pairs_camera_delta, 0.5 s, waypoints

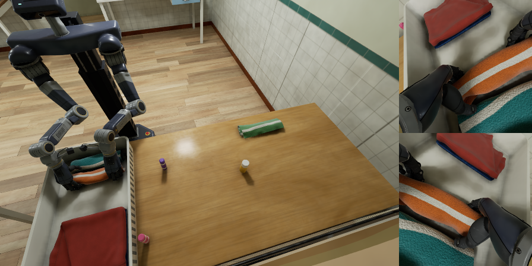R -642 235 954, 10 30 95, 25 92 -32, 79, tips 15 2 124, 21 94 125, 5 98 123, -12 95 120, -27 90 109. L -478 199 978, -23 38 90, -25 -91 32, 78, tips 15 -2 124, 21 -91 125, 4 -98 123, -12 -97 120, -28 -93 108. Base. Camera 1733, -1 -59 -80

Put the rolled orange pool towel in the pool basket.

R: position x=+0 y=-6 z=-4 rotation rx=-0.1 ry=+0.1 rz=-0.6 grip=-2 thumb thumb_x=+0 thumb_y=+0 thumb_z=+0 index index_x=+0 index_y=-3 index_z=+0 middle middle_x=-1 middle_y=-3 middle_z=+3 ring ring_x=-1 ring_y=-1 ring_z=+1 little little_x=-1 little_y=+3 little_z=-1 | L: position x=-1 y=-7 z=-5 rotation rx=-0.3 ry=+0.0 rz=+0.1 grip=-3 thumb thumb_x=+0 thumb_y=+1 thumb_z=+0 index index_x=+0 index_y=+0 index_z=+0 middle middle_x=+0 middle_y=+6 middle_z=+3 ring ring_x=-1 ring_y=+4 ring_z=+2 little little_x=+0 little_y=-1 little_z=+0 | base forward=+0 left=+0 turn_left=+0.0
